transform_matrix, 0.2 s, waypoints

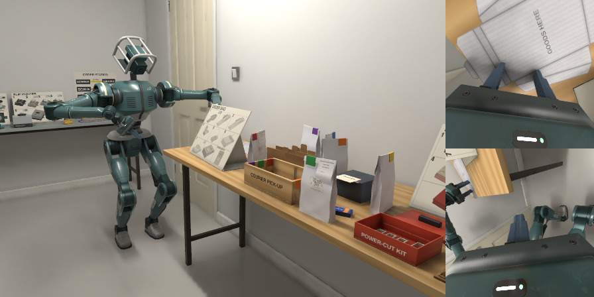R 365 -120 84, 7 70 -71, -8 -70 -71, 0. L 508 399 16, 23 19 -96, 65 -76 0, 60. Base. Camera 2134 -793 435, -79 56 -22, 58 81 0
right matrix: 0.994 -0.075 0.074 0.365 -0.105 -0.702 0.704 -0.120 -0.001 -0.708 -0.706 0.084; gripper: 0.000
left matrix: 0.723 0.653 0.227 0.508 0.624 -0.758 0.190 0.399 0.296 0.004 -0.955 0.016; gripper: 0.060
base: 0.000 0.000 0.000

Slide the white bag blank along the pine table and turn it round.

right matrix: 0.994 -0.076 0.074 0.365 -0.106 -0.703 0.703 -0.119 -0.002 -0.707 -0.707 0.083
left matrix: 0.697 0.698 0.164 0.483 0.681 -0.716 0.153 0.394 0.224 0.005 -0.975 0.008
